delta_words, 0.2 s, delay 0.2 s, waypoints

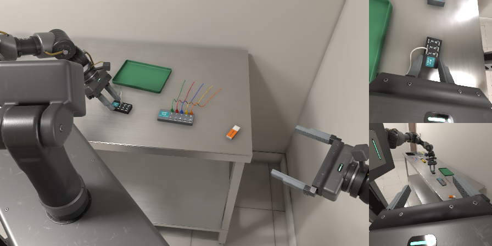R 234 570 431, -78 16 61, 54 -33 78, 107. L -258 857 874, 55 81 -19, -33 0 -94, 39. Camera 1741, 0 74 67, 100 -1 0

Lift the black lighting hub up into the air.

R left 32 down 4 away 51 tipnear 6 cw 1 tipright 3 close 10 L right 4 up 57 near 2 tipright 1 close 10
